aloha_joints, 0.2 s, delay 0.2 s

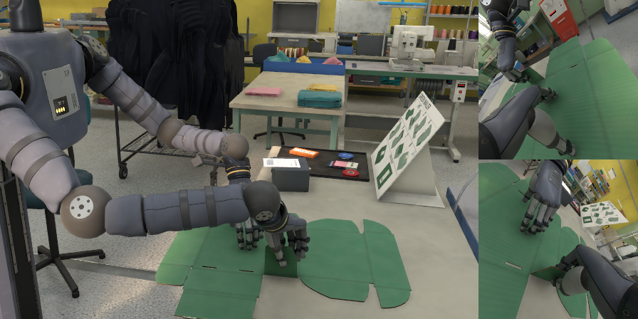R joints 51 17 -35 56 70 -69 -69, 669 -122 44, 19 3 -98, 20 98 7, 0, tips 14 38 124, 20 50 124, 3 54 125, -13 58 122, -27 51 109. L joints 40 21 -49 86 57 -65 -25, 543 22 15, 1 -1 -100, -40 92 -1, 96, tips 15 12 123, 21 -105 124, 4 -111 124, -13 -107 122, -28 -104 102. Torso joints 701. Base. Camera 712 -1015 591, -15 93 -34, 99 17 2
[0.697, 0.361, -0.850, 1.502, 1.001, -1.136, -0.441, 1.00, 0.015, 0.012, 0.123, 0.021, -0.105, 0.124, 0.004, -0.111, 0.124, -0.013, -0.107, 0.122, -0.028, -0.104, 0.102, 0.887, 0.301, -0.607, 0.980, 1.219, -1.207, -1.204, 0.00, 0.014, 0.038, 0.124, 0.020, 0.050, 0.124, 0.003, 0.054, 0.125, -0.013, 0.058, 0.122, -0.027, 0.051, 0.109, 0.701, 0.000, 0.000, 0.000]

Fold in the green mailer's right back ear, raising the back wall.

[0.702, 0.353, -0.862, 1.483, 0.991, -1.151, -0.433, 1.00, 0.015, 0.012, 0.123, 0.021, -0.106, 0.124, 0.004, -0.105, 0.126, -0.013, -0.107, 0.122, -0.028, -0.104, 0.102, 0.812, 0.366, -0.656, 1.229, 1.081, -1.139, -1.099, 0.00, 0.017, 0.055, 0.118, 0.020, 0.044, 0.122, 0.004, 0.050, 0.123, -0.012, 0.054, 0.120, -0.027, 0.051, 0.109, 0.700, 0.000, 0.000, 0.000]
